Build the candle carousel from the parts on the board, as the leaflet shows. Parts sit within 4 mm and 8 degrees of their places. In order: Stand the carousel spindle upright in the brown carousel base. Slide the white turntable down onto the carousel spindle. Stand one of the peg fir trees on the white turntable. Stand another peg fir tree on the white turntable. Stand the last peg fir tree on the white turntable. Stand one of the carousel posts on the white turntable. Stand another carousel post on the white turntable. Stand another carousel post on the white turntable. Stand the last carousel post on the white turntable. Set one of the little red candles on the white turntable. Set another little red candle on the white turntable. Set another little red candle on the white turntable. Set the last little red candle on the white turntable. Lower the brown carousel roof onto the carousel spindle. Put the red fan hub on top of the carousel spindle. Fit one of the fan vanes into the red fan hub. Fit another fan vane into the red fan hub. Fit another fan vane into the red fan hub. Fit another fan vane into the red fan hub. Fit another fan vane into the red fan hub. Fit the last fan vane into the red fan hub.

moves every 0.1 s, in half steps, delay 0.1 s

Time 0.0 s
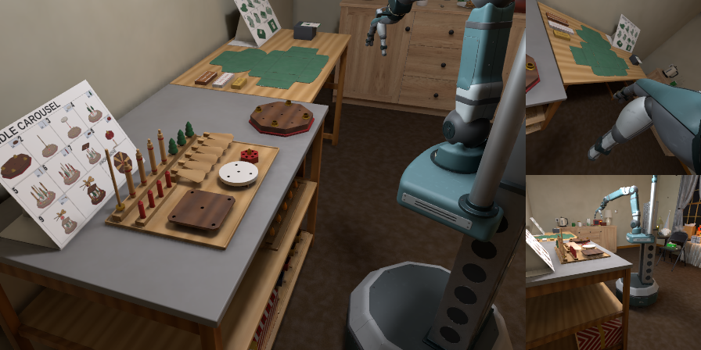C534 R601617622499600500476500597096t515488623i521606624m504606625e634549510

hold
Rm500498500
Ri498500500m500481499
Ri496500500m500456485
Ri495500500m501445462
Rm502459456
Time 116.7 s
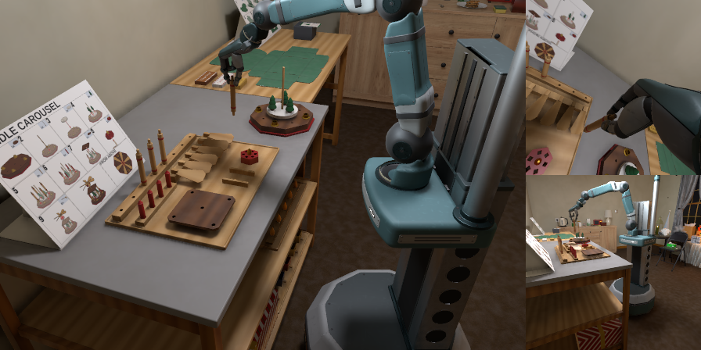C534 R478622559498600501419498558004t515532624i516557625m507545563e575551494

R556510602501522498500
R553510603501520498500
R552512604501520498500
R549510605502520501500
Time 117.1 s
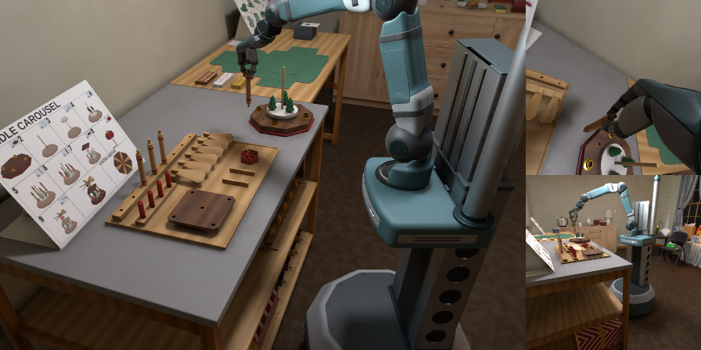C534 R489624580499600501429499571004t515532624i516557625m507545563e574552500

R547512604502520501500
R547516601500518500500
R543520599500516500500
R541524595502516501500
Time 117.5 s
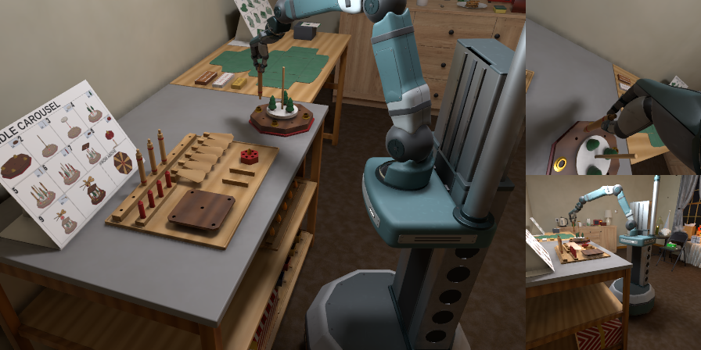C534 R498627599499600501439499579004t515532624i516557625m507545563e571556509

R542528590502514501500
R538538582501512498500
R533550572500510500500
R524554553502508501500
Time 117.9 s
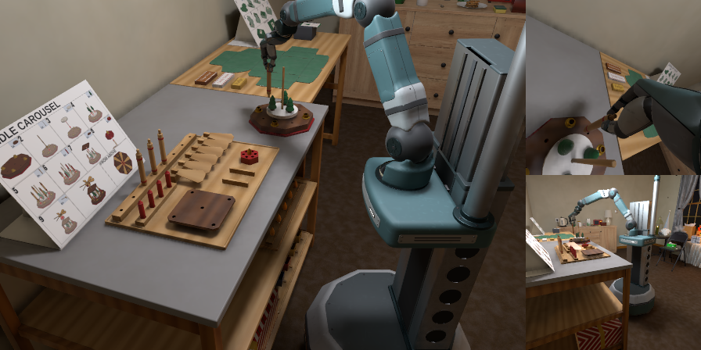C534 R506635620499600501449499586004t515532624i516557625m507545563e569562521

R515548530
R508534513502502501500
R505516503
hold
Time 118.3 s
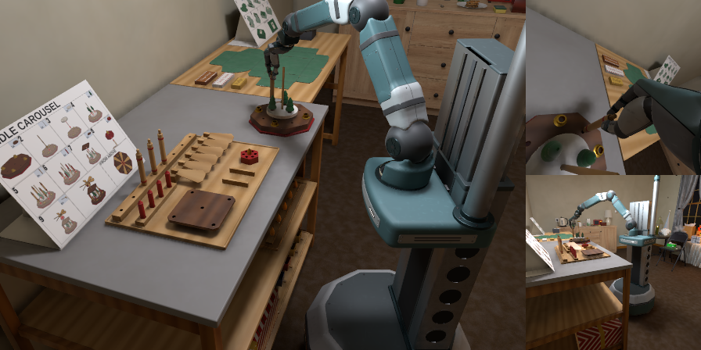C534 R509644626499600502452498588004t515532624i516557625m507545563e568566527

hold
hold
R499502502498500499500
R500506503
R499510504498500499500
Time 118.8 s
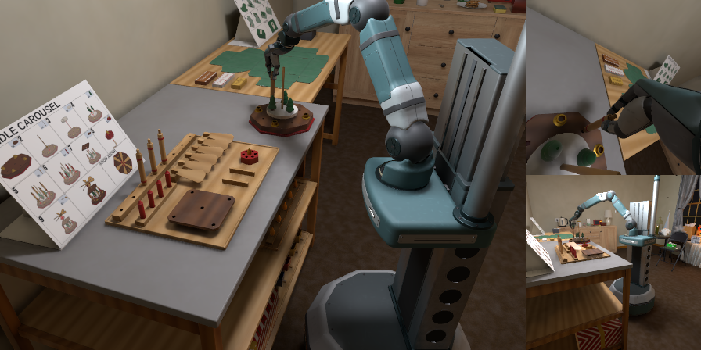C534 R509644626499600502452498588004t515532624i516557625m507545563e568566528

R499510502498500499500
R500510500
R500510500
R500512500
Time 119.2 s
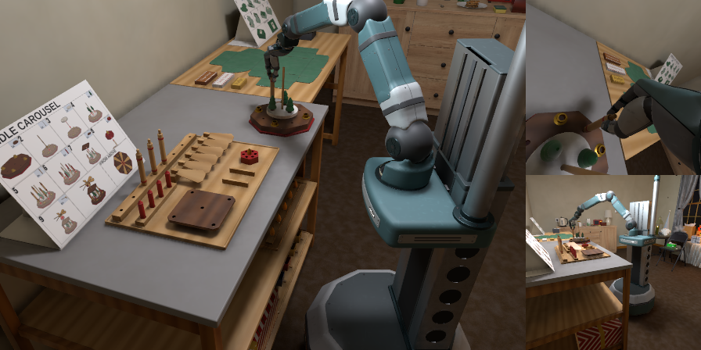C534 R509646626500600500452500588004t515532624i516557625m507545563e567567529

R500512500
R501512498
R500510500
R500506500
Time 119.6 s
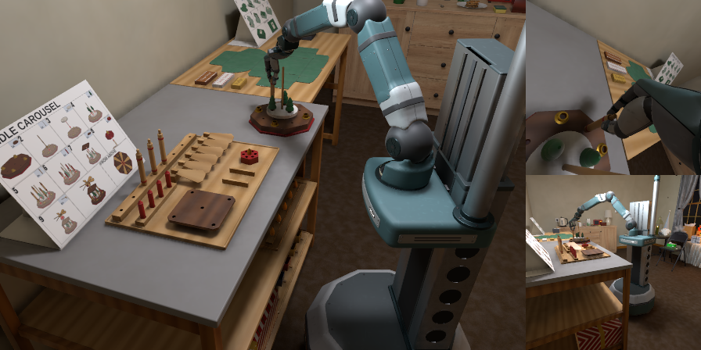C534 R509649626500600500452500588004t515532624i516557625m507545563e567568529

hold
hold
R500500500
Rt502510497i502491497
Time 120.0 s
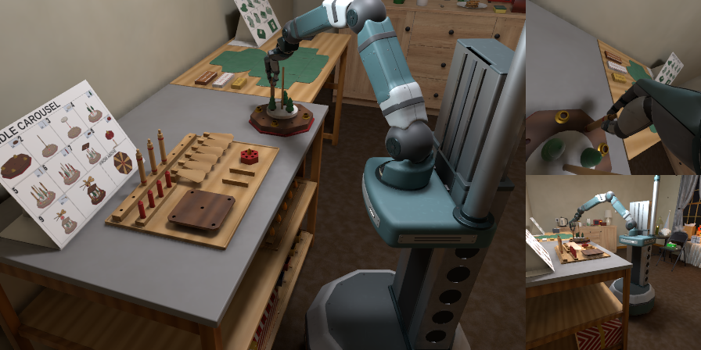C534 R509650626500600500452500588004t515532624i516557625m507545563e567568529

Rt500503499i500497499
R500498500t500499500i500501500
Rt500497500i499503500
R500494500t500495500i499506500m500500501
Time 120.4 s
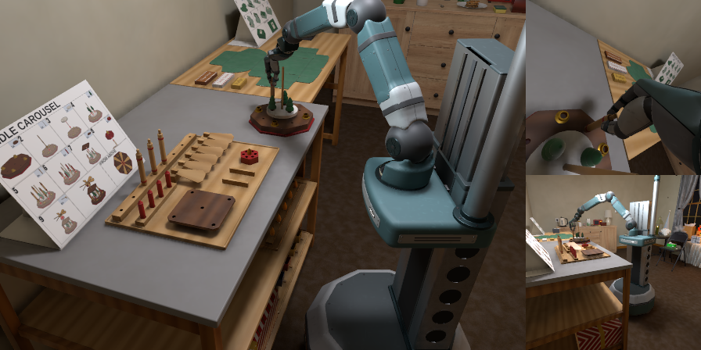C534 R509650626500600500452500588006t515530624i516558626m507545563e567568530

R500484500t500489500i499515499m500500502
R498474496t500493500i500512500m500499507
R487466481500496500500t500497500i500507500m500499505
R472466463500492500500m500500506
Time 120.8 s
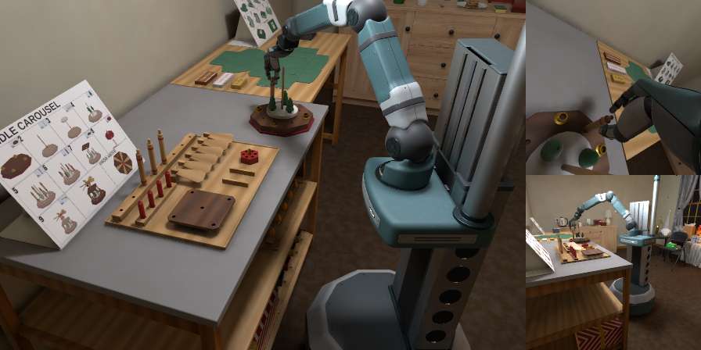C534 R509647626500600500452500588021t515522624i515570625m507544565e567567529

R456476440500488500500m500500506
R443488424500484500500
R436496414500482500500
R434498410500482500500
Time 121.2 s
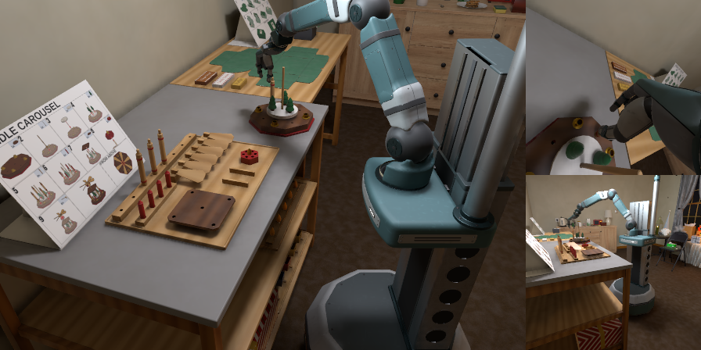C534 R501641614500600501445499583021t515522624i515572625m507544573e566563522

R434496410500482500500
R432496412500482500500
R432498412498480499500
R432498409498480499500
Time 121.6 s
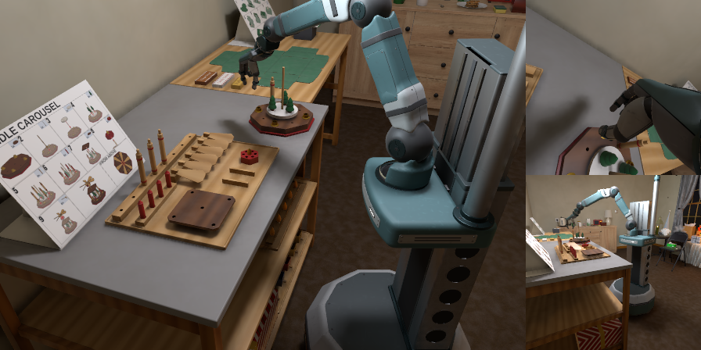C534 R487641596499600501433499575021t515522624i515572625m507544574e565560513

R432496409499480502500
R432496409499480502500
R434498410500480500500
R434498410500480500500
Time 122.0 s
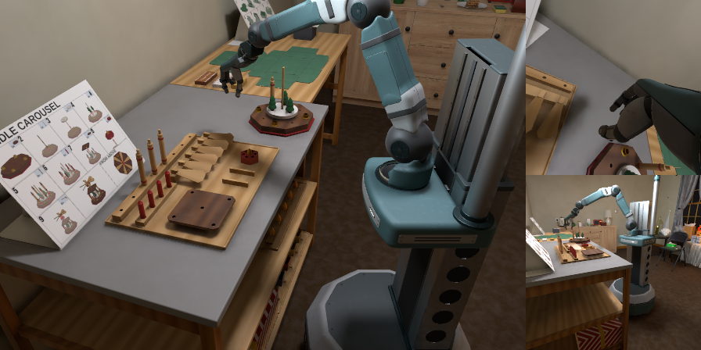C534 R475640579500600501424499565021t515522624i515572625m507544574e562558507

R434496410499480502500
R432496409499480502500
R433498407500480500500
R435498408500480500500
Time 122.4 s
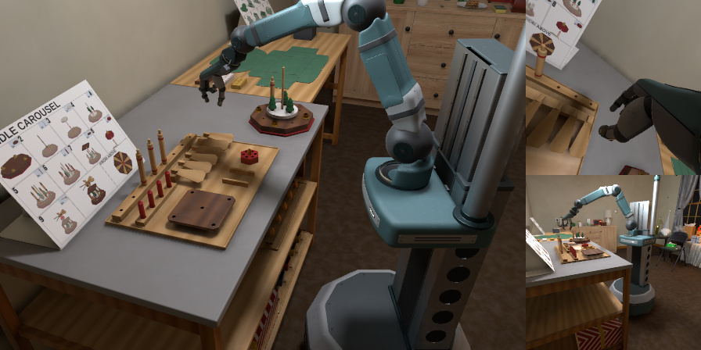C534 R459639558499600501414499551021t515522624i515572625m507544574e558559503

R434496410499480502500
R434496410499482502500
R435498408499482502500
R435498408500482500500
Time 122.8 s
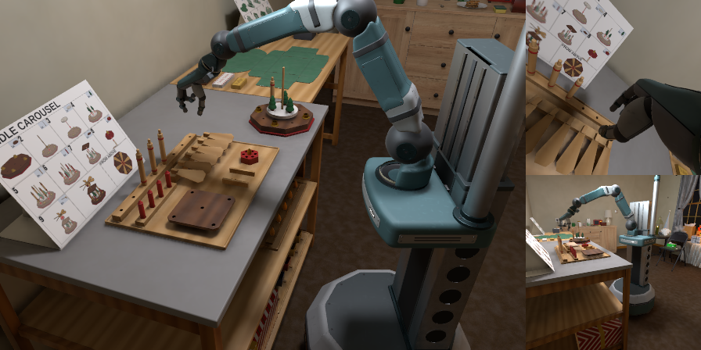C534 R445639538499600501407499538021t515522624i515572625m507544574e552561499

R435496408500482500500
R435496408499482502500
R435498408499482502500
R436498409500484500500
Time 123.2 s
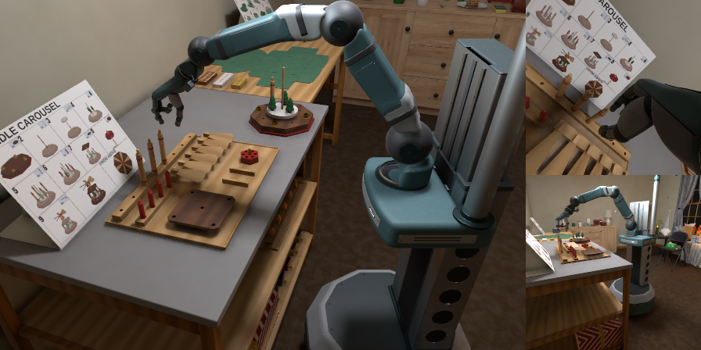C534 R431638519499600500403499525021t515522624i515572625m507544574e544565494

R437500412499484502500
R442504418500486503500
R459514440499490502500
R476520464499494502500
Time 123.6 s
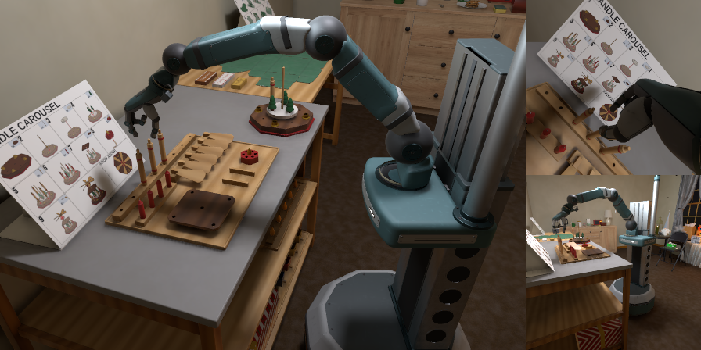C534 R419638503499600500401499514021t515522624i515572625m507544574e534572490

R489514485
hold
R501500498500500500500
hold
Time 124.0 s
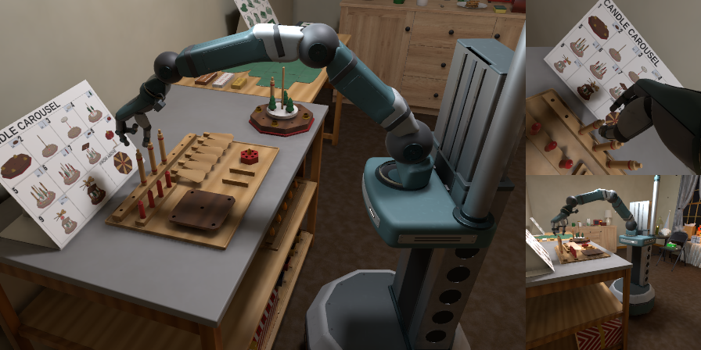C534 R414641496498600500401498510021t515522624i515572625m507544574e531575488

R500504500t500505500i500495500
R502520501
R502538501i500495500
R502544501t500504500i500495500
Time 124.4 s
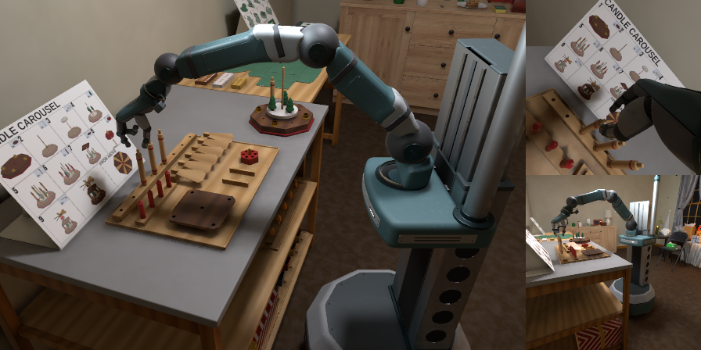C534 R415643496498600500401498510016t515525624i515568625m507544574e531575488

R500540500t500504500i500495500
R500522500i500495500
R500506500t500504500i501495500
Rt500504500i501495500
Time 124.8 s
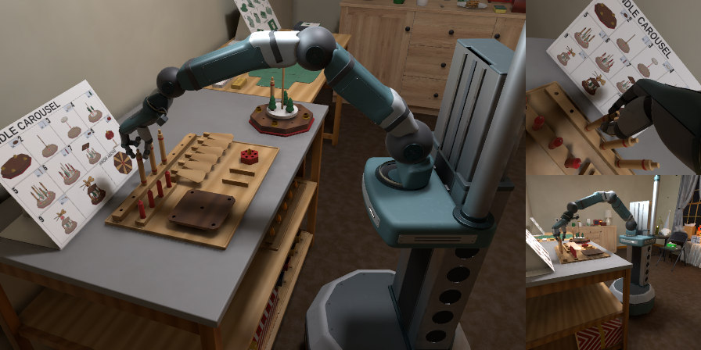C534 R415651496499600500401499510009t515529624i515563625m507544574e530576488

Rt500504500i501495500
Rt500501499i500498499
Rt500505498i500494497m500500499
Rt501511497i502489496m500500497
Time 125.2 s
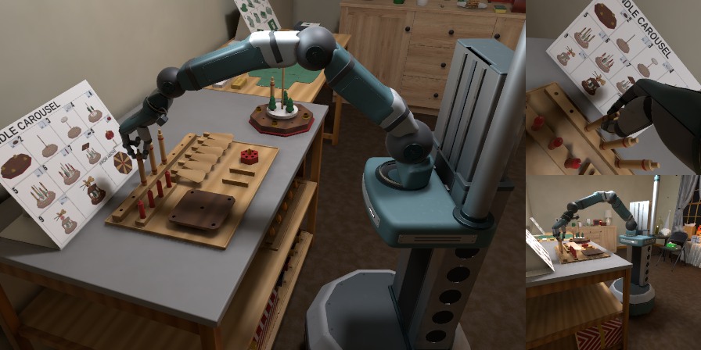C534 R415651496498600500401498510005t515532625i516559626m507544574e530576488

Rt501513496i502488496
R500496500m500500497
R500478500m500500497
R503458502m500500497
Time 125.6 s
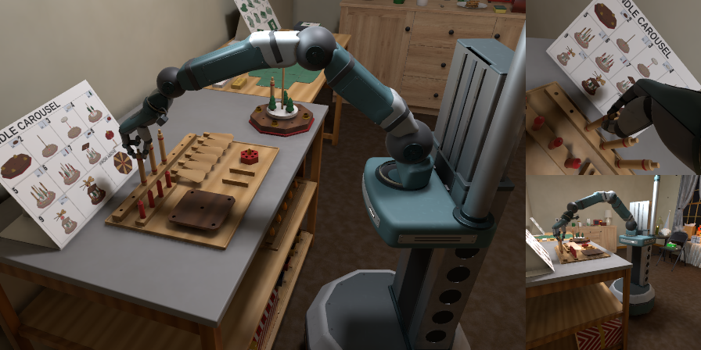C534 R415650496499600500401499510003t515533624i516558625m507544571e530576488

R515448510500502500500i502488496m500500497
R530448521500504500500
R550458537500506500500m500500497
R568472550500510500500
